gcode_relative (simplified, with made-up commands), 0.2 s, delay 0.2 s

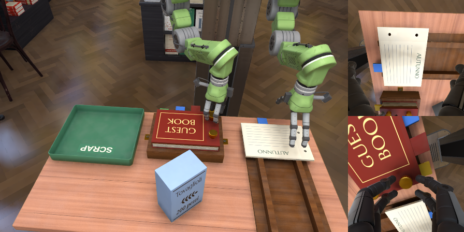R 377 -47 945, 1 1 -100, -95 31 0, 41, tips 19 -28 146, 18 29 147, -18 28 147, -18 -28 147. L 436 204 978, 0 0 -100, 100 4 0, 126, tips 18 100 127, 18 -102 129, -18 -102 129, -18 102 129. Base. Camera 1090 -114 1609, -71 -9 -69, -12 99 0

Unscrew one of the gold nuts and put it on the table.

T1 G91 G1 X0.9 Y-2.4 Z-0.1 A0.5 B0.2 C-24.7 S41.0
